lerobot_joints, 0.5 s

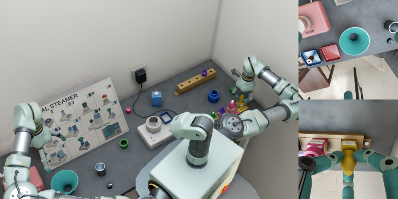R joints 112 117 -110 108 -137 114 -93, 187 -622 88, 0 0 -100, -67 -74 0, 19, tips 0 -17 147, 15 9 146, -16 9 146. L joints 111 46 -97 91 -117 122 -87, 515 286 284, 0 0 -100, 0 -100 0, 142, tips 0 82 147, 71 -41 147, -71 -41 147. Torso joints 402. Base. Camera -239 459 1378, 45 -45 -77, -72 -70 -2
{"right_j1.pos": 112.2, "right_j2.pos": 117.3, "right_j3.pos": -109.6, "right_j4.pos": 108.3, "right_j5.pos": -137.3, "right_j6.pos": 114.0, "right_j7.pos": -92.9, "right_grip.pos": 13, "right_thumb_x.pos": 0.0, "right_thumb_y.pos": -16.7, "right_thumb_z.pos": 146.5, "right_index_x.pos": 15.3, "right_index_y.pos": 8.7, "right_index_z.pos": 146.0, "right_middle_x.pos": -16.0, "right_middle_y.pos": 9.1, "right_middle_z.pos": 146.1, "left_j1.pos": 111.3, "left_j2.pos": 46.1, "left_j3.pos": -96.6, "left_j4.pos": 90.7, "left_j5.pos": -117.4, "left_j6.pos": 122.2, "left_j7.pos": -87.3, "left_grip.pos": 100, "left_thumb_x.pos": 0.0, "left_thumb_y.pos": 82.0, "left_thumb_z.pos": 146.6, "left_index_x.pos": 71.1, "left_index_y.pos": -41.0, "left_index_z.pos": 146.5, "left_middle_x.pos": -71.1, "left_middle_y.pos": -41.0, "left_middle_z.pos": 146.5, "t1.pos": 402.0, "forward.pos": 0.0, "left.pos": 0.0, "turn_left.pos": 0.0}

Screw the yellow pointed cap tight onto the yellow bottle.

{"right_j1.pos": 120.9, "right_j2.pos": 118.9, "right_j3.pos": -113.1, "right_j4.pos": 108.3, "right_j5.pos": -144.9, "right_j6.pos": 122.3, "right_j7.pos": -25.5, "right_grip.pos": 3, "right_thumb_x.pos": 0.0, "right_thumb_y.pos": -8.0, "right_thumb_z.pos": 142.5, "right_index_x.pos": 4.4, "right_index_y.pos": 3.3, "right_index_z.pos": 140.5, "right_middle_x.pos": -5.8, "right_middle_y.pos": 1.7, "right_middle_z.pos": 141.1, "left_j1.pos": 111.4, "left_j2.pos": 46.1, "left_j3.pos": -96.6, "left_j4.pos": 90.7, "left_j5.pos": -117.4, "left_j6.pos": 122.3, "left_j7.pos": -87.4, "left_grip.pos": 100, "left_thumb_x.pos": 0.0, "left_thumb_y.pos": 82.0, "left_thumb_z.pos": 146.6, "left_index_x.pos": 71.1, "left_index_y.pos": -41.0, "left_index_z.pos": 146.5, "left_middle_x.pos": -71.1, "left_middle_y.pos": -41.0, "left_middle_z.pos": 146.5, "t1.pos": 401.2, "forward.pos": 0.0, "left.pos": -0.1, "turn_left.pos": 0.0}
